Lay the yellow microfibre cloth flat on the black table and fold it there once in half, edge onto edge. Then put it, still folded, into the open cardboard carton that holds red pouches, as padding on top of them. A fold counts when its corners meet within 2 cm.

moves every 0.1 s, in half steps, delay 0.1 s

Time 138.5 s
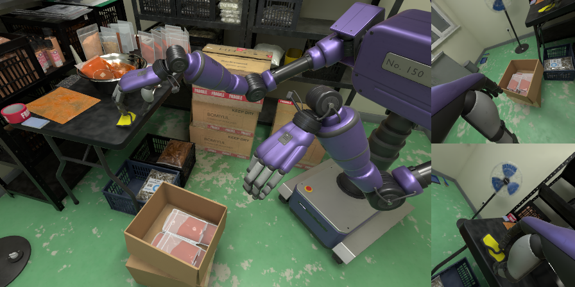C543 R408657473470595508405472484046t526545717i537618719m507618719r478619713l452622691e560649525 L558670391510599506586488550168t526519716i537318718m507317719r478316713l451319680e666673378

R501502502499500509500
R501502502499500509500t500499501
Rt500500501
R499502503499500503500t501501501
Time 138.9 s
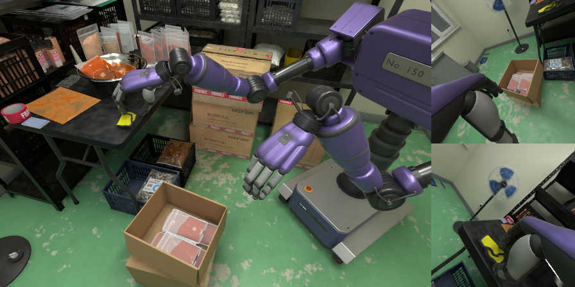C543 R408657473465593508407466484048t526543718i537618719m507618719r478619713l452622691e562652526 L558670391510599506586488550168t526519716i537318718m507317719r478316713l451319680e666673379

R499496503t501501500
R501488502t501502500
R503478501e489482493
R503470503
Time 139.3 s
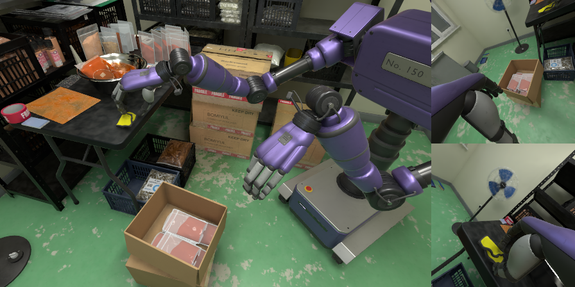C543 R407655473465593507407466484047t526545718i537618719m507618719r478619713l452622691e561651527 L558670391510599506586488550168t526519716i537318718m507317719r478316713l451319680e666673378

R501470504t500501500
R503472501
R509472503497504499500
R518472504495508497500
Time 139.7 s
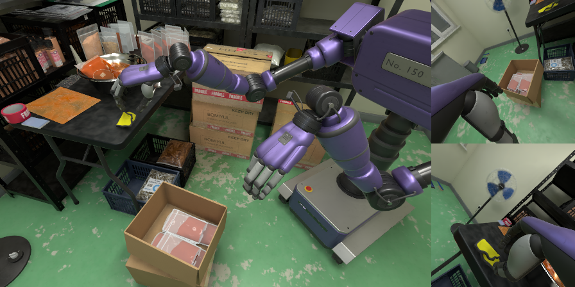C543 R408649474464593508407466484045t526546718i537618719m507618719r478619713l452622691e560649527 L558670391510599506586488550168t526519716i537318718m507317719r478316713l451319680e666673379

R527474506492512496500
R534476507491518492500
R536478507490520491500
R536478507491518492500
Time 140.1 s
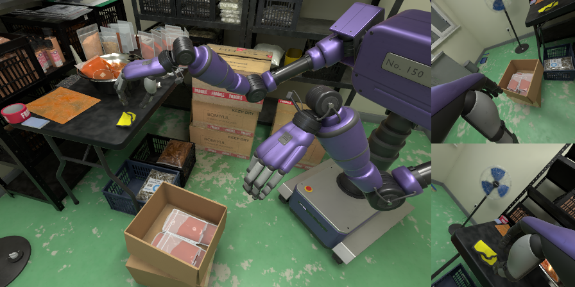C543 R414644475468595504405468497045t527546718i537618719m507618719r478619713l452622691e561650524 L558670391510599506586488550168t526519716i537318718m507317719r478316713l451319680e666673379

R531482504493514492500
R522488503496510493500
R511492502498506494500
hold
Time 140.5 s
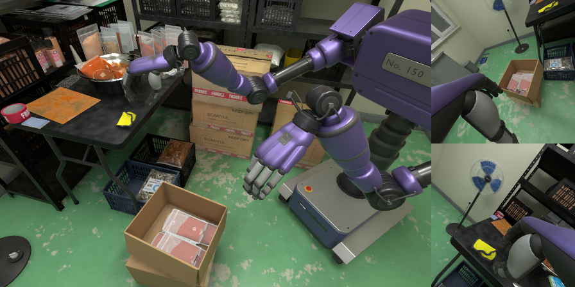C543 R420641475471596501405471508045t527546718i537618719m507618719r478619713l452622691e561650521 L558670391510599506586488550168t526519716i537318718m507317719r478316713l451319680e666673378

hold
hold
R499510492501500504500t500492500i500508500m500508500r500508500l500508500 L508496485499504503500e506504462
R496524482501498510500t500488500i500512500m500512500r500512500l500513500 L516492465498508507500e514508423
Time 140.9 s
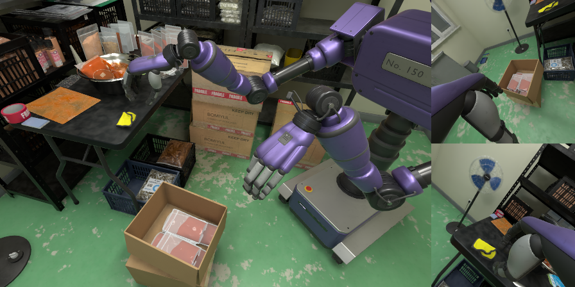C543 R420641476472596502404472509046t526546718i537618719m507618719r478619713l452622691e561650521 L558670391510599506586489549168t526519716i537318718m507317719r478316713l451319680e667673376

R492540471503498516500 L521492444499512511500e524510389
R489546468502498518500 L526490434501516510500e533506366
R490550465500498519500 L526488428501516510500e539498358
R491548467501496521500 L526486428501516510500e546496373
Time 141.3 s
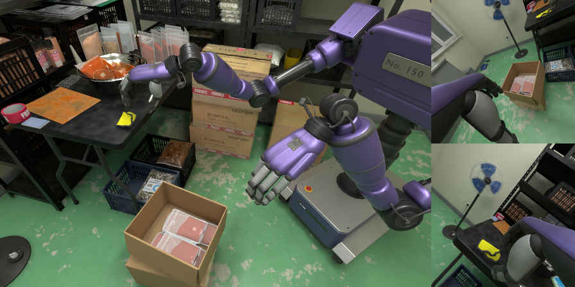C543 R417650469462593503408462507069t526535718i537630719m507630719r478631713l452634691e567659521 L563669379502600502592498540168t526519716i537318718m507317719r478316713l451319680e674675349

R492546471500496519500 L529488429501516510500e554508404
R492542477499498515500 L531488422500516513500
R496536487499498511500 L533490417500518513500
R500526494 L533490415500518513500
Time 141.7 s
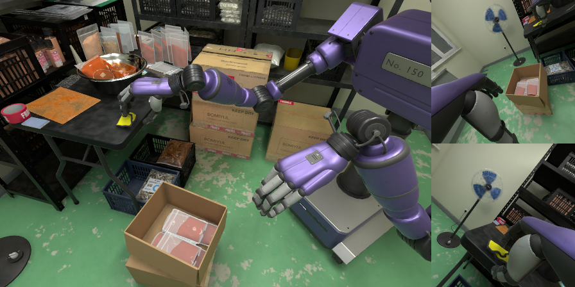C543 R414660463452587503413452505069t526534718i537630719m507630719r478631713l452635691e572666522 L568667363492600501596508527168t526519716i537318718m507317719r478316713l451319680e688678330

R502522499499500503500 L533488415498518513500
R502516499 L533488417498516513500
R504514501499500503500t500508500i500494500m500494500r500494500l500495500 L533488415498516513500
R508510499501502508500t500513500i500488500m500488500r500488500l500489500 L531490416496516514500
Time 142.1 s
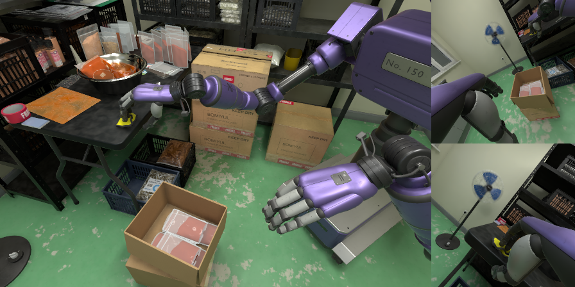C543 R413665463450586503414450505069t526535718i537630719m507630719r478631713l452634691e574668523 L574664344481598501598519512168t526519716i537318718m507317719r478316713l451319680e706681316

R513508496501504515500i500488500m500488500r500488500l500489500 L533490415496516514500
R516512492501506521500t500505500i500495500m500498500r500494500l500495500 L533490415498516513500
R518516490501508523500t500500499m500498499r500495500l500494500 L530492420498514513500
R518516490504510524500t500504499i500497499m500496499r500495500l500494500 L525494437498510511500
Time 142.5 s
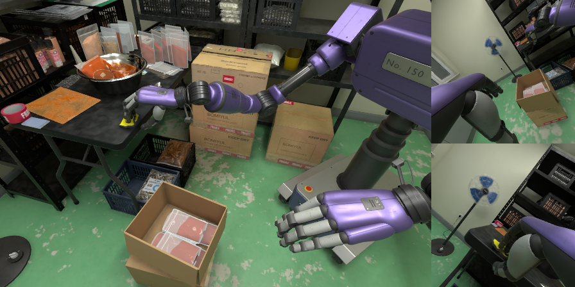C543 R415666462439579505421439508048t527547718i537620720m507622720r478618713l452623691e581676523 L580662326471596502595530496168t526519716i537318718m507317719r478316713l451319680e724681305

R518512490504508524500t500501500i500496500m500494499r501500500l500498500 L517494456498506507500
R518512492503508522500t500502499i500497499m500499499r501500500l500499500e525520487 L508496480
R518510492505508521500t500499501i500499500m500499500r500502500l500502500 L501498496500498500500
R518510492506508523500t500501500i500498500r500497500l500497500
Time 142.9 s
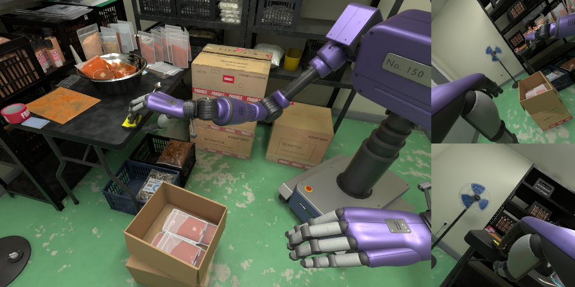C543 R418667460426566511435425511043t527549717i537618719m507620719r479616713l452619691e589682522 L582661318466594504594534491168t526519716i537318718m507317719r478316713l451319680e730681303

R516508490505508521500t500505499i500495499m500497499
R512506492503506516500t500499500i500498500m500497500r500501500l500502500
R507500496504504511500m500497500
Rm500497500
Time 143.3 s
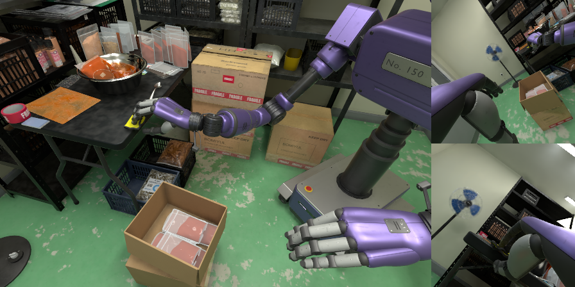C543 R420667459417554517448416512041t527550717i537616719m507617719r478615713l452619691e593685521 L582661318466594503594534492168t526519716i537318718m507317719r478316713l451319680e729681303

R503500501r500501500 L503498501
hold
hold
hold
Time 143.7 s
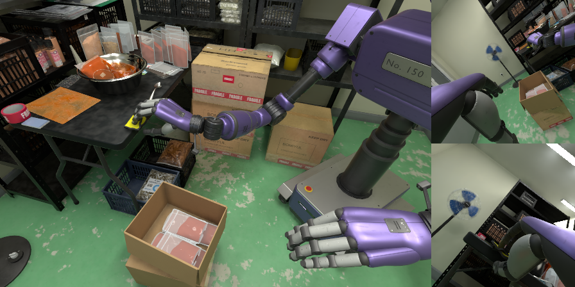C543 R421668459417553518448415511042t526548718i537616720m507616719r478617713l452621691e593685521 L582661318466594503594534492168t526519716i537318718m507317719r478316713l451319680e730681303

hold
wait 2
R501496502t500505500i500494500m500494500r500494500l500495500 L503496501
Rm500495500
R501494502t500505500i500493500m500494500r500494500l500494500
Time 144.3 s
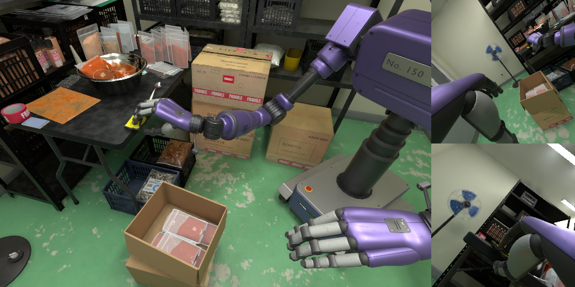C543 R421667459417553518448415511035t527552718i537613720m507613720r478612713l452617691e592685521 L583661318466594503594534492168t526519716i537318718m507317719r478316713l451319680e730681303

R501496502t500504500i500492499m500494499r500494500l500494500
R500494500t500504500i500492499m500493499r500494500l500494500
R500494500t500504500i500497499m500493499r500494500l500494500
R502494499t499504500m500494499r500494500l500494500
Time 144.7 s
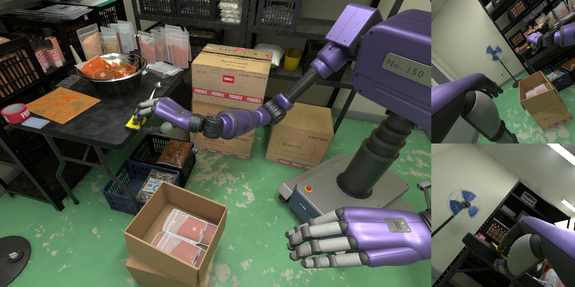C543 R420666459417553518448415511025t527557718i537608720m507608720r478605713l451609691e592685520 L583661318466594503594534492168t526519716i537318718m507317719r478316713l451319680e730681303

R503494501t499504500m500494500r500494500l500494500
R501494502t500504500m500494499r500494500l500494500 L501498502
R501494502t500504500m500493499r500494499l500494500
R504494501t500504500m500493499r500494499l501494500
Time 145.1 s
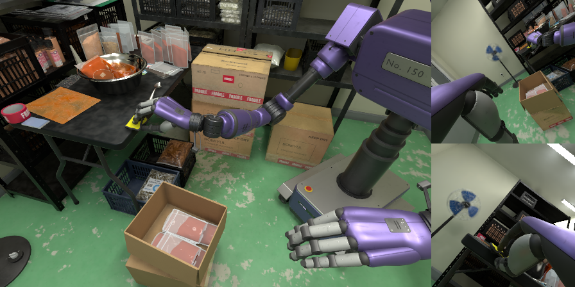C543 R420665459417553518448415511017t526562718i537608719m507603720r478597713l451601691e592685520 L582661318466594503594534492168t526519716i537318718m507317719r478316713l451319680e729681303

R506492498t500504500m500498499r500494500l501494500
R508494497t500504500r500495500l500494500
R508494499t500504500r500495500l500495500
R506494500t500504500
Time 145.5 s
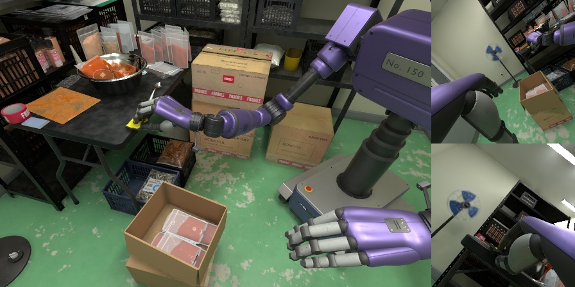C543 R422664459417553518448415511011t527567718i537608719m507601719r478590713l452593691e592685520 L582661318466594503594534492168t526519716i537318718m507317719r478316713l451319680e729681303

R504492501t500505500
R504494499t500505500
R504492499t500505500
R508486499t500505500
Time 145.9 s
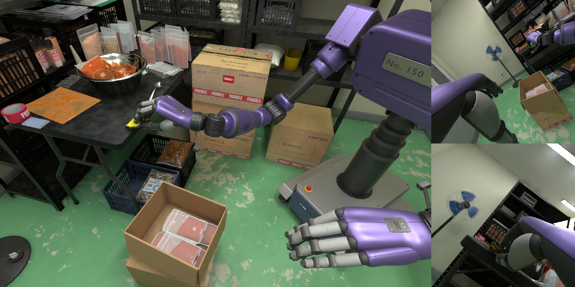C543 R422663458417553518448415511006t527573718i537608719m507601719r478588713l452592691e593685520 L582661318466594503594534492168t526519716i537318718m507317719r478316713l451319680e729681303

R512478498t500500499r500511500l500507500
R514472497t500505498i500497500m500498500l500511500
R514470497t501510497i499494499m500496499
R512474498t501512496i499493498r500502500l500504500
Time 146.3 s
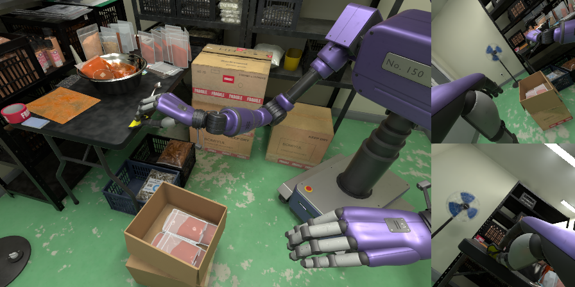C543 R425658458417553518448415511001t527576717i537606719m507600719r478599713l452602691e593685520 L582661318466594503594534492168t526519716i537318718m507317719r478316713l451319680e729681303

R510482499
Rt501510496m501496498r500499500l500499500
R503496501
hold
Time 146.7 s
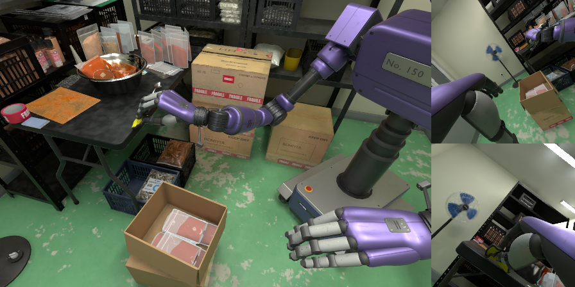C543 R426656457417553518448415511000t527577716i536605719m507600719r478598713l452602691e593685519 L582661318466594503594534492168t526519716i537318718m507317719r478316713l451319680e729681303

hold
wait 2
R508502493499498498500
R517508482499496496500
R529516467499494492500e499498496
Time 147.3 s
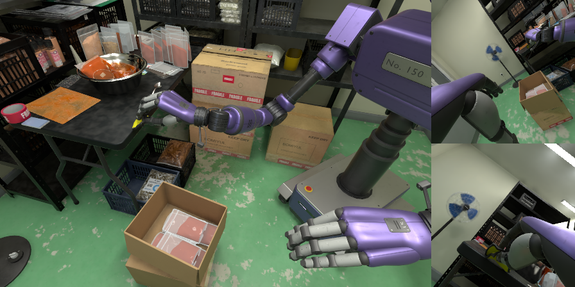C543 R427657455418554516447416510000t527577716i536605719m507600719r478598713l452602691e594686519 L582661318466594503594534492168t526519716i537318718m507317719r478316713l451319680e729681303

R539524453499490490500m500497499e487492513
R545530445498488488500e494496506
R549534439499488484500e506502485
R552534434499486484500e511506475
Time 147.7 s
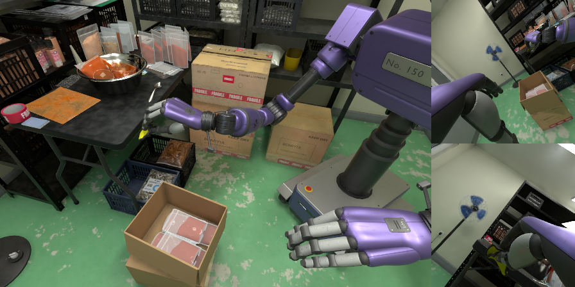C543 R437665443422562509438422506000t527577716i536605719m507600719r478598713l452602691e595687521 L582661318466594503594534492168t526519716i537318718m507317719r478316713l451319680e729681303

R550532435499486484500e497496491
R550534435499486484500e484488503
R547534438499486484500e489492493
R542538435499486484500e498496475
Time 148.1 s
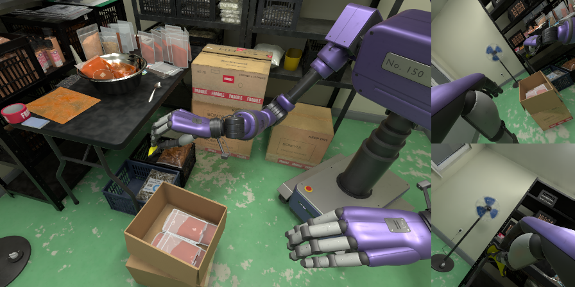C543 R448674428429570501430429500000t527577717i536605719m507599719r478598713l452602691e595687521 L582661318466594503594534492168t526519716i537318718m507317719r478316713l451319680e729681303

R532540432499486484500e494492470
R521542430499486485500e473476482
R514548428500488487500e468472481
R508552430501488489500e475474468
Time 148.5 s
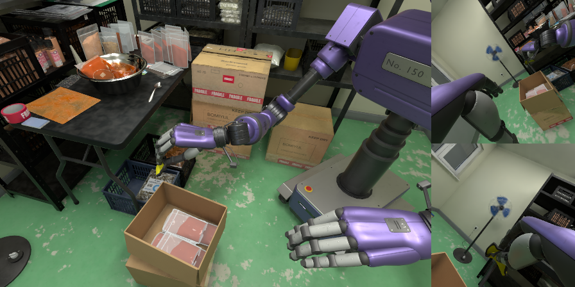C543 R453685412437577496423437494000t528577717i536605719m507599719r478598713l452602691e592684517 L582661318466594503594534492168t526519716i537318718m507317719r478316713l451319680e730681303

R509552425500486487500e466468474
R507548426500486487500e467466471
R506548430500486487500e482474458
R509550425498486488500e492478450
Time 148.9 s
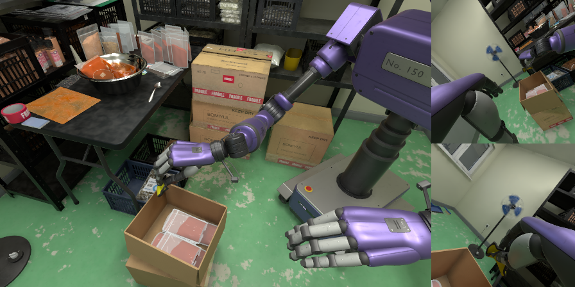C543 R455697395445583492418444485000t528576717i536605719m507599719r478598713l452602691e587679510 L582661318466594503594534492168t526519716i537318718m507317719r478316713l451319680e730681303

R507550428499486490500
R507548428499488490500
R507548428499488490500
R509544432499488492500
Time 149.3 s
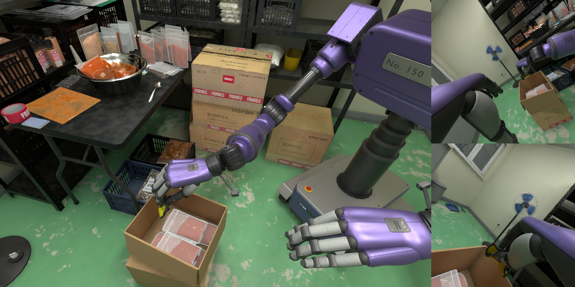C543 R457710378454588489415452477000t528576717i536605719m507599718r478598713l452602691e586674498 L582661318466594503594534492168t526519716i537318718m507317719r478316713l451319680e730681303

R507540441498490494500
R507528458497492497500
R504514475497494499500
R501504491
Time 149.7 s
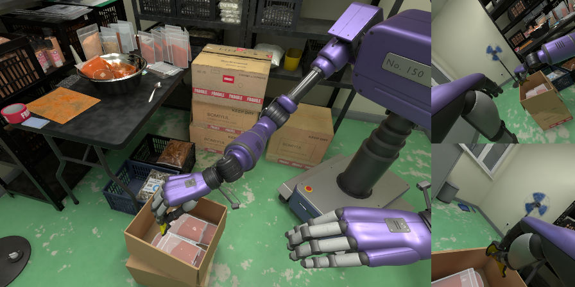C543 R458717367458590488414457472000t528576717i536605719m507599718r478598713l452602691e586670490 L582661318466594503594534492168t526519716i537318718m507317719r478316713l451319680e730681303

hold
hold
hold
hold
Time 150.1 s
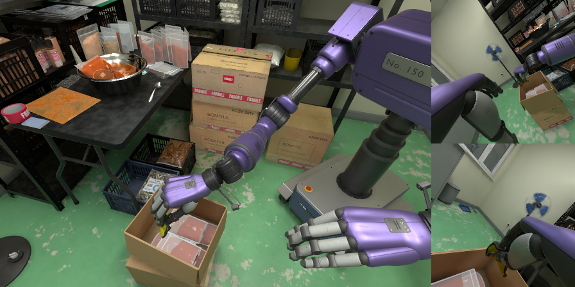C543 R458717367458590487415456472000t528576717i536605719m507599718r478598713l452602691e586671491 L582661318466594503594534492168t526519716i537318718m507317719r478316713l451319680e730681303

hold
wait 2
R503508501
R504524499
R507544496498500501500
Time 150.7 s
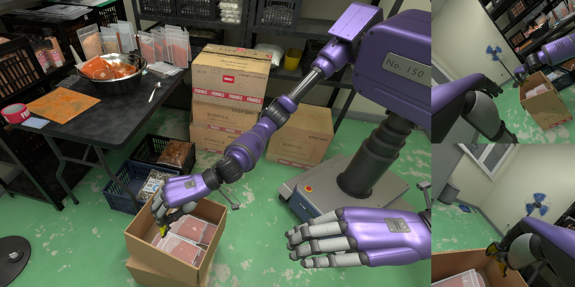C543 R458719367458590487415456472000t528576717i536605719m507599718r478598713l452602691e587671490 L582661318466594503594534492168t526519716i537318718m507317719r478316713l451319680e730681303

R509556495e508496478
R511562496499500504500e509496476
R509562495497500505500
R510562492
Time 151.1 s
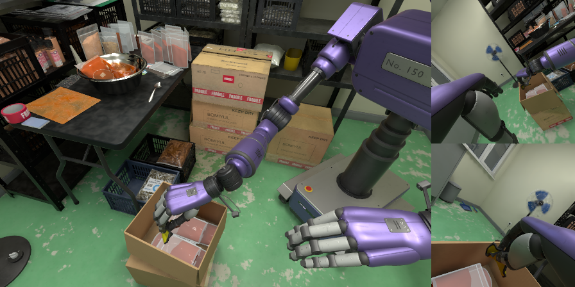C543 R460732366457589486415455472000t528576717i536605719m507599718r478598713l452602691e590673488 L582661318466594503594534492168t526519716i537318718m507317719r478316713l451319680e729681303

R509562495499500503500
R509556497
R511546501499500503500
R508534504
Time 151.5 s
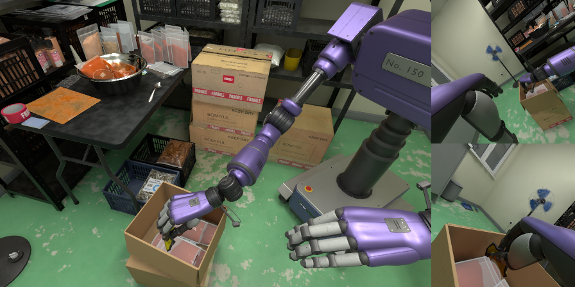C543 R461746364456589486416454473000t528576717i536605719m507599718r478598713l452602691e593673484 L582661318466594503594534492168t526519716i537318718m507317719r478316713l451319680e729681303

R507528502
R509524501e495476468
R512520504e491476473
R511514509e492480482
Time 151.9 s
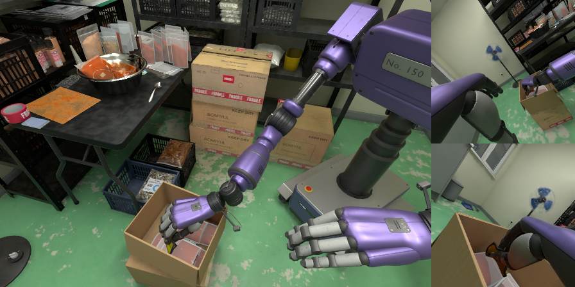C543 R462754364455588485416453473000t528577717i536605719m507599718r478598713l452602691e593673483 L582661318466594503594534492168t526519716i537318718m507317719r478316713l451319680e730681303

R513506506e495484485
R512502504e498486482
R510500505e499486477
Re498484475
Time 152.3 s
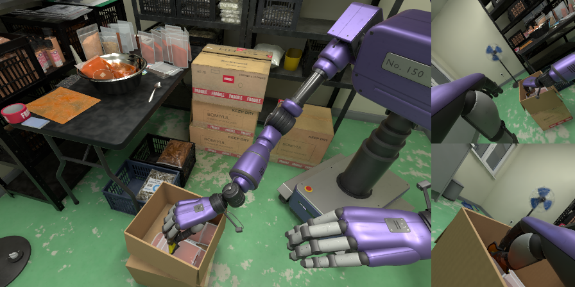C543 R464756365455588485416453473000t528577717i536605719m507599718r478598713l452602691e593674485 L582661318466594503594534492168t526519716i537318718m507317719r478316713l451319680e730681303

L503498501
hold
hold
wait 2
R501496502
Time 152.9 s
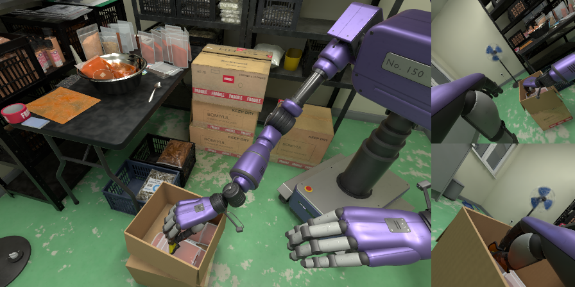C543 R465756365456588485416453473000t528577717i536605719m507599718r478598713l452602691e593674485 L583661318466594503594534492168t526519716i537318718m507317719r478316713l451319680e730681303

hold
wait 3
Rt500507498i500496499m500499500r500502500l500502500
Rt499492500i500503500m500507500r500509500l499509500
Rt499479501i500510501m500516501r500512500l501511500
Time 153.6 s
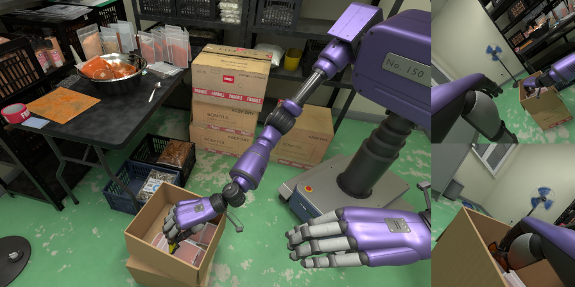C543 R465756365456588485416453473000t528576717i536605719m507599719r478600713l452603691e593674485 L583661318466594503594534492168t526519716i537318718m507317719r478316713l451319680e730681303

Rt499473501i500512500m500516500r500512500l501512500
Rt499478501m500511501r500512500l500512500
Rt499489500i500503500m500504500
hold
